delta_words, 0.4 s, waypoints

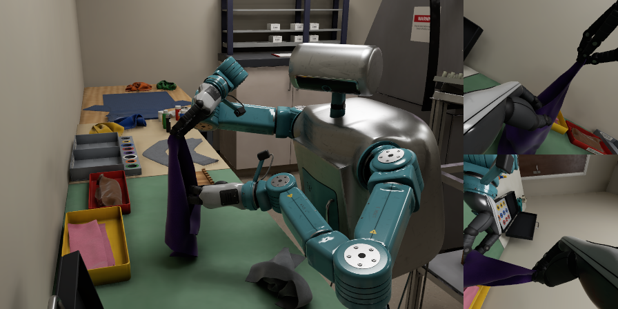R -121 271 1009, -70 67 -25, 7 -27 -96, 0, tips 13 39 125, 21 48 125, 4 50 127. L -86 416 1010, -57 25 79, 81 0 58, 0, tips 19 -39 125, 23 -54 127, 4 -49 125. Base. Camera 589, 0 31 95, 100 0 0

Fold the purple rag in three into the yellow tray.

R up 2 tipaway 0 open 1t504523491i499487494m500490495 L right 2 down 2 away 2 tipaway 0 open 2t496502499i498498498m500492500 B500500500
